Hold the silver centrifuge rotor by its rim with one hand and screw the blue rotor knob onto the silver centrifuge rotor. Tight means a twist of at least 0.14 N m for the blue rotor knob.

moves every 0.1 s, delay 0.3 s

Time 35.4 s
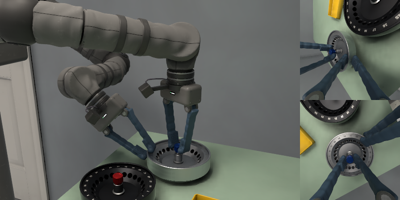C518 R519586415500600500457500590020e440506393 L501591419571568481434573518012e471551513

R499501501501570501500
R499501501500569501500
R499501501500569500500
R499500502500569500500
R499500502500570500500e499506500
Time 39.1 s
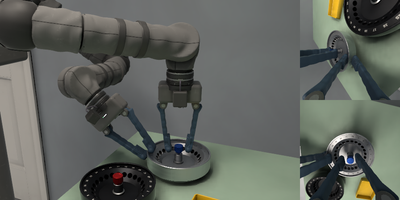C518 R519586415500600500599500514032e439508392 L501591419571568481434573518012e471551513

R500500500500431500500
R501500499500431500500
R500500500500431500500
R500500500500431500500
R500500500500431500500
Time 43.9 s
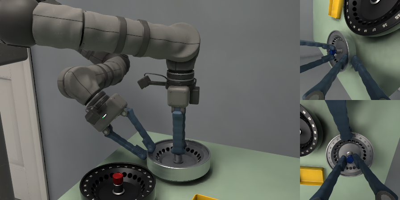C518 R519586415501600500541500591020e439507392 L501591419571568481434573517012e471551513

R499500502500569500500
R499500502500569500500e499506500
R499500502500569501500
R499500502500569501500
R500500502501569500500
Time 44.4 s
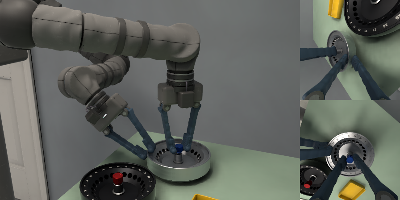C518 R519587414501600500600499510020e439508392 L501591419571568481434573517012e471551513

R500500502501569500500
R500500502501570500500
R500500502500570500500
R500500501500557500500
R500500501500534500500
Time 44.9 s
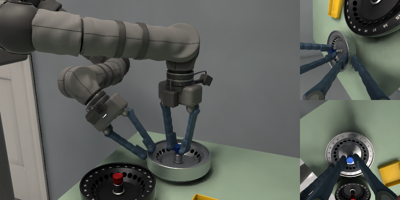C518 R519587415500600500559500419020e439510392 L501591419571568482434573517012e471551513

hold
R500500501500504500500
hold
hold
R501500501500500500512
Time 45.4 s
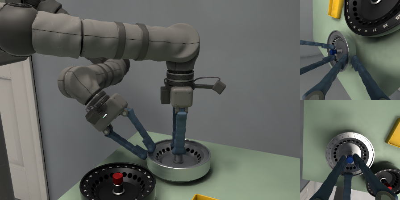C518 R519587415500600500501500400020e439511392 L501591419571568482434573517012e471551513

hold
hold
hold
R500500500
hold
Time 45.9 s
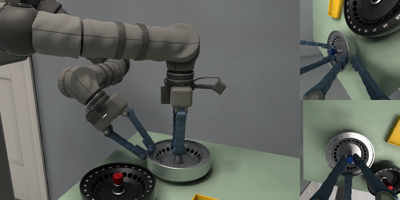C518 R519587415500600500500500400027e439511393 L501591419571568482434573517012e471551513

R500500499500496500500
R500500499500477500500
R500500499500455500500
R500500500500439500500
R500500500500432500500
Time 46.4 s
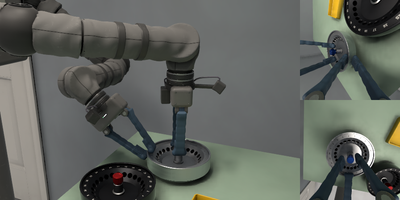C518 R519587415500600500509500400032e439510393 L501591419571568482434573518012e471551513

R500500500500431500500
R500500500500431500500
R500500500500431500500
R501500500500430500500
R500500500500430500500
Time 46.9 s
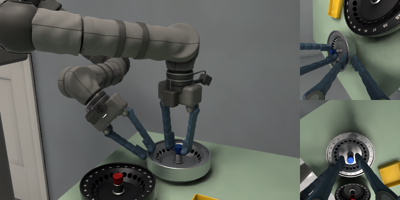C518 R519587415500600500587500451032e439509392 L501591419571568481434573518012e471551513

R500500500500431500500
R500500500500431500500
R501500500500431500500
R500500500500430500500
R500500500500431500500
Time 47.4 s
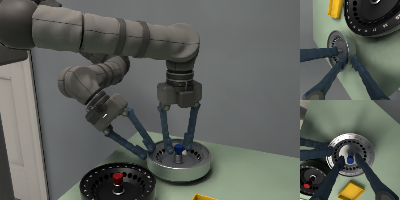C518 R519587415500600500586500550032e439507392 L501591419571568481434573518012e471551513

R500500500500431500500
R501500500500431500500
R500500500500430500500
R500500500500430500500
R500500500500430500500
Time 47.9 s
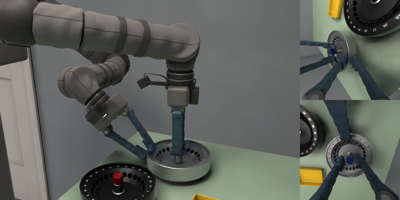C518 R519587415500600500500500600032e439506393 L501591419571568481434573518012e471551513

R500500499500431500500
R500500500500431500500
R500500500500431500500
R500500500500431500500
R500500500500431500500
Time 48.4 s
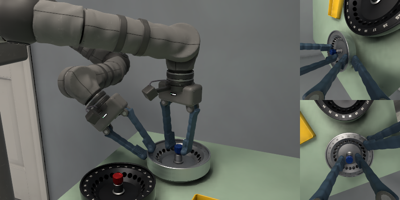C518 R519587415500600500414500550032e440505393 L501591419571568481434573518012e471551513

R500500499500431500500
R500500499500430501500
R500500500500430501500
R500500501500434500500
R500501500500454500500
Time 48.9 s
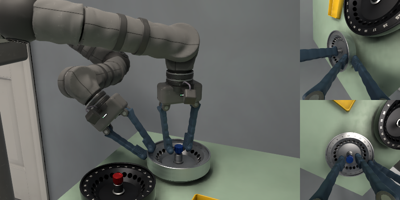C518 R519586415500600500413500451032e440504393 L501591419571568481434573518012e471551513

R500501500500476500500
hold
hold
R500500500
hold
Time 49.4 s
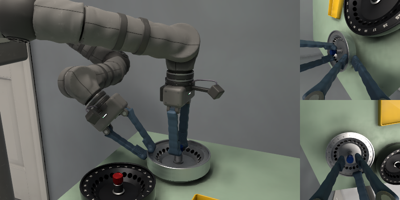C518 R519587415500600500458500409032e440504393 L501591419571568481434573518012e471551513

R500500500500500500468
hold
hold
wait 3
R500500500500513500500
R501500500500535500500
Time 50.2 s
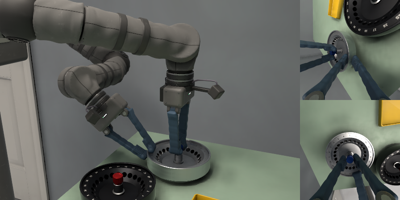C518 R519587415500600500458500409020e440504393 L501591419571568482434573518012e471551513

R501500500500555500500
R500500500500565500500e499505499
R500500500500568500500
R500500500500569500500
R500500500500569500500
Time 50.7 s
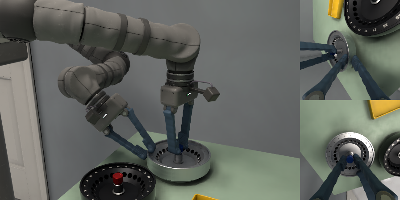C518 R519587415500600500424500435020e440505393 L501591419571568482434573518012e471551513

R500500500500570500500
R499500500500570500500
R499500500500570500500
R499500500500569501500
R499500500500569501500
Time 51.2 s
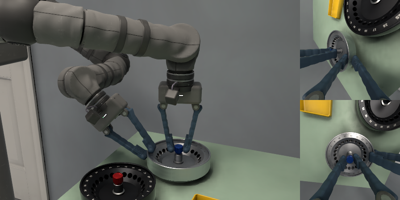C518 R519587415501600500405501533020e440506393 L501591419571568481434573518012e471551513

R498500500500569501500
R498500500500570500500
R498500501501570500500
R498500501501570500500
R499501501500569501500
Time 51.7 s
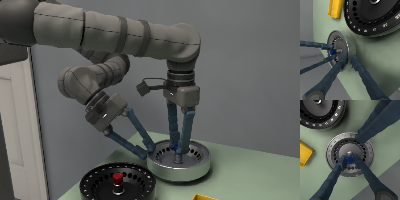C518 R519587415500600500480501598020e440506393 L501591419571568481434573518012e471551513

R499501501500569501500
R499500502500569501500
R499500502500569500500
R499500502500569500500
R499500502500570501500
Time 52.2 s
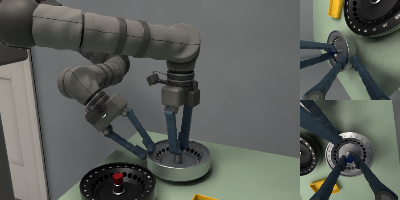C518 R519587414500600500575500566020e439507393 L501591419571568481434573517012e471551513

R499500502500570501500e499506502
R499500502500569501500
R500500502500569500500
R500500502501569500500
R500500502501570500500
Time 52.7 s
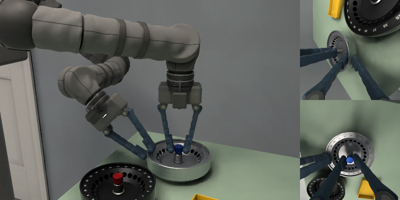C518 R519587414500600499595500468020e439509392 L501591419571568481434573517012e471551513

R500500502500569500500
R501500501500557500500
R501500501500535500500
hold
hold
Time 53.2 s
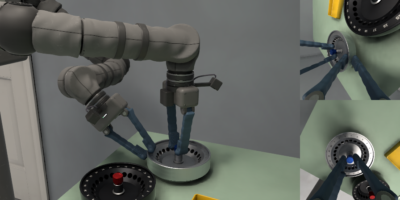C518 R518587415500600500521500402020e439510393 L501591419571568482434573517012e471551513

hold
hold
R501500501500499499512
hold
hold
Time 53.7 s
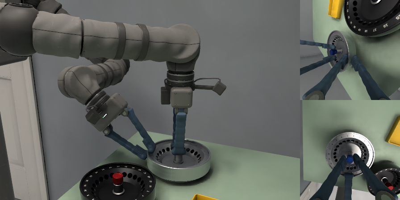C518 R518587415500600500500500400020e439511393 L501591419570569482434573517012e471551513

hold
hold
hold
R500500499500496500500
R500500499500478500500
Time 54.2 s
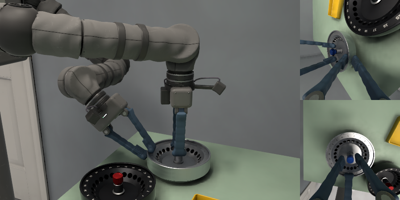C518 R519587415500600500501500400032e439511392 L501591419571568482434573517012e471551513

R500500499500458500500
R500500500500443500500
R500500500500437500500
R500500500500435501500
R500500500500435500500
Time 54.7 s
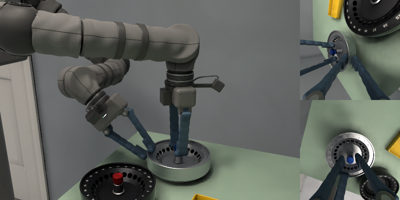C518 R519587415500600500540500408032e439510392 L501591419571568482434573518012e471551513

R500500500500435500500
R500500500500435500500
R500500500500435500500
R500500501500435500500
R500500500500435500500
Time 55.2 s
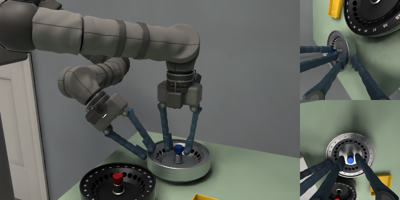C518 R519587415500600500598500481032e439509392 L501591419571568482434573518012e471551513

R500500500500435500500
R500500500500435500500
R501500500500435500500
R501500500500435500500
R501500500500435500500
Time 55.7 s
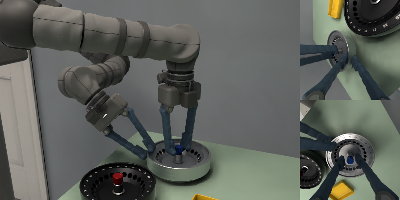C518 R519587415500600500571500571032e439507393 L501591419571568481434573518012e471551513

R500500499500435500500
R500500500500435500500
R500500500500435500500
R500500500500435500500
R500500500500435500500
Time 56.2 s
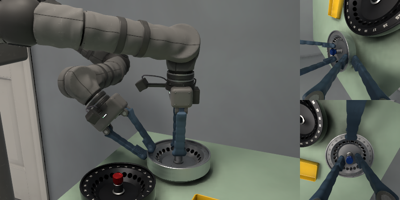C518 R519587415500600500481500598032e440506393 L501591419571568481434573518012e471551513

R500500500501435500500
R500500500500435500500
R500500499500435500500
R500500500500435500500
R500500499500435501500
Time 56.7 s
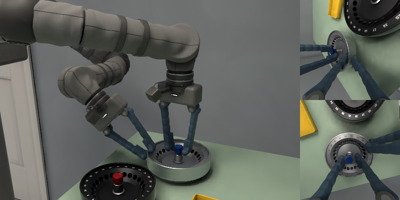C518 R519587415500600500408500539032e440505393 L501591419571568481434573518012e471551513

R500500500500435501500
R500500500500435500500
R500500500500435500500
R500500500500438500500
R500500500500456500500
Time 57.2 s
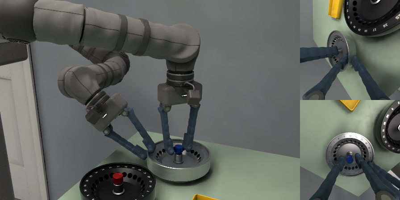C518 R519587415500600500416500445032e440504393 L501591419571568481434573518012e471551513

R500500500500477500500
hold
hold
hold
hold
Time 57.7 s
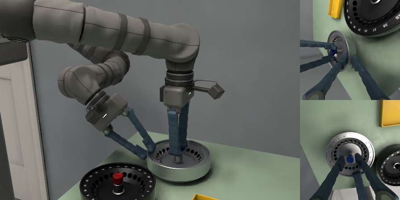C518 R519587415500600500461500408032e440504393 L501591419571568481434573518012e471551513

R500501500500500500468
hold
hold
hold
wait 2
R500500500500513500500
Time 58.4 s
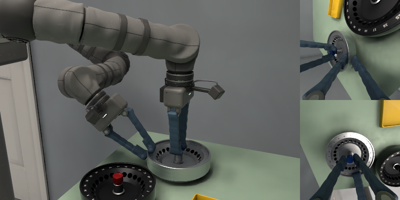C518 R519587415500600500461500408020e440504393 L501591419571568482434573518012e471551513

R500500500500535500500
R500500500500554500500
R500500500500565500500e500505501
R500500500500568500500
R500500500500570500500
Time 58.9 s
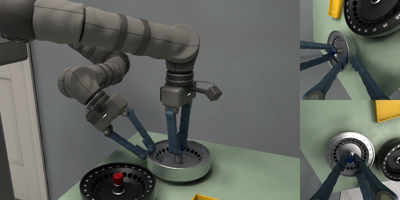C518 R519587415500600500433500426020e440504393 L501591419571568481434573518012e471551513

R500500500500570500500
R500500500500570501500
R499500500500569501500
R499500500500569500500
R499500500500569500500
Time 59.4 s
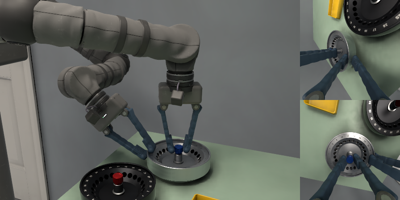C518 R519587415500600500402500520020e440506393 L501591419571568481434573518012e471551513

R499500500500570500500
R498500500500570501500
R498500501501569501500
R498500501501569500500
R498500501500569500500
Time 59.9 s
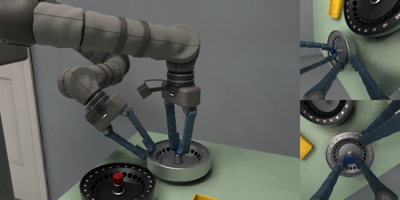C518 R519587415501600500468501595020e440506393 L501591419571568481434573518012e471551513

R498500502500570501500
R499500502501570501500
R499500502500569501500
R499500502500569500500
R499500502500569500500e499506500
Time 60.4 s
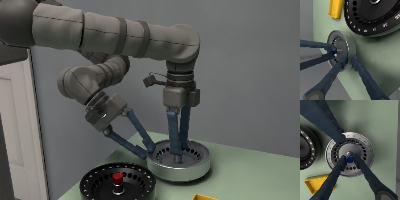C518 R519587414500600500566500575020e439507393 L501591419571568481434573517012e471551513

R499500502500569500500
R499500502501569500500
R499500503501570500500
R500500503501570500500
R500500503501569500500
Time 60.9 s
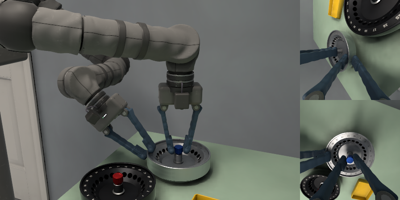C518 R519587414500600499598499482020e439509392 L501591419571568482434573517012e471551513

R500500502500569500500
R500500502500569500500
R501500502500557500500
R501500502500535500500
hold
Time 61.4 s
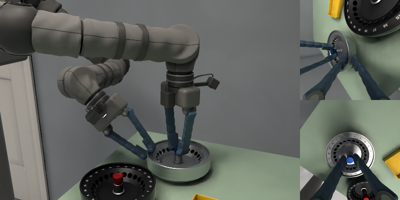C518 R518587414500600500534500406020e439510392 L501591419571568482434573517012e471551513

hold
hold
hold
R501499501500499500512
hold
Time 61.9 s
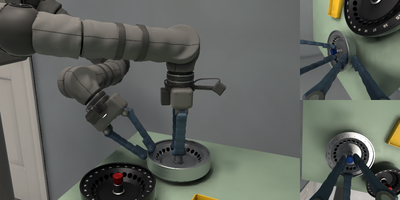C518 R518587415500600500503500400020e439511393 L501591419571568482434573517012e471551513

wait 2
R500500500
hold
R500500500500488500500
R500500500500466500500
R500500500500446500500
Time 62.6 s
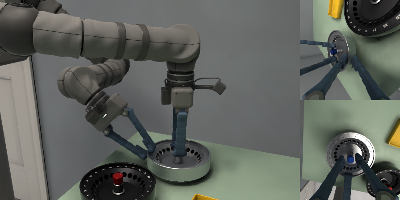C518 R519587415500600500504500400032e439511393 L501591419571568482434573517012e471551513

R500501499500435500500
R500501499500432500500
R500500500500432500500
R500500500500432500500
R500500500500432500500
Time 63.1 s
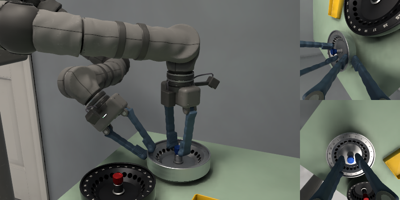C518 R519587415500600500569500428032e439510393 L501591419571568482434573517012e471551513

R500500500500431500500
R500500500500431500500
R500500500500431500500
R501500500500432500500
R501500500500432500500
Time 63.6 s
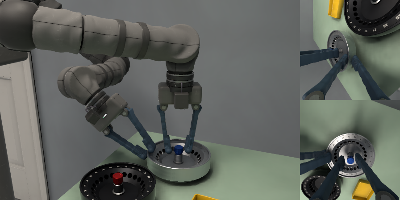C518 R519587415500600500597500522032e439508392 L501591419571568482434573518012e471551513

R500500500500432500500
R500500500500431500500
R500500500500431500500
R501500500500431500500
R500500499500432500500
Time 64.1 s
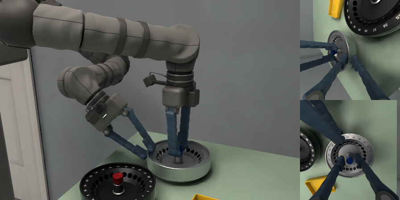C518 R519587415500600500531500595032e439507393 L501591419571568482434573518012e471551513

R500500500500432500500
R500501500500431500500
R500500500500443500500
R500500500500466500500
R500500499500486500500
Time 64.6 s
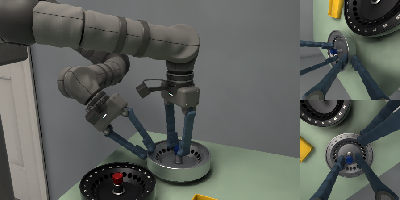C518 R519587415500600500435500576032e440506393 L501591419571568482434573518012e471551513

hold
hold
hold
R500500500500500500468
hold
hold
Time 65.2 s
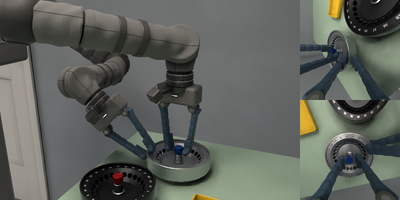C518 R518587415500600500415500553032e440505393 L501591419571568482434573518012e471551513

hold
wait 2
R499500501500504501500
R499500501500523501500
R499500501500544501500
R499500501500560500500
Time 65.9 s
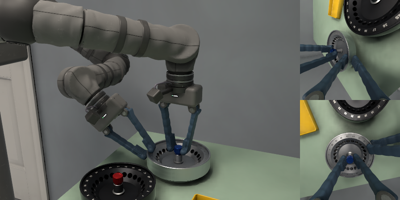C518 R519587415501600500415501553020e440505393 L501591419571568482434573518012e471551513

R499500501500566500500
R499500501500568500500e499505499
R499500501500568500500
R499500501500569500500
R499500501500569500500
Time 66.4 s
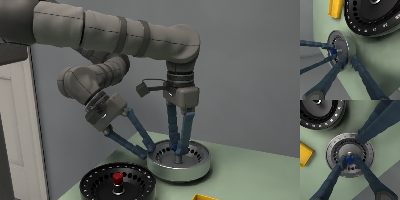C518 R519587415500600500480500598020e440506393 L501591419571568481434573517012e471551513

R499500501500569500500
R499500502500568501500
R499500502500568501500
R499500502500568501500
R499500502500569500500
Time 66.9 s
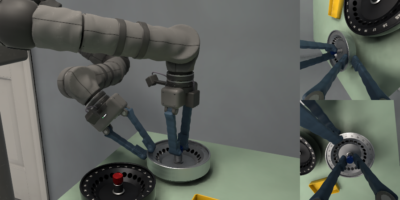C518 R519587414501600500573500568020e439508392 L501591419571568481434573517012e471551513

R499500502500569500500
R499500502500569500500
R499500502501565501500
R500500502501546501500
hold
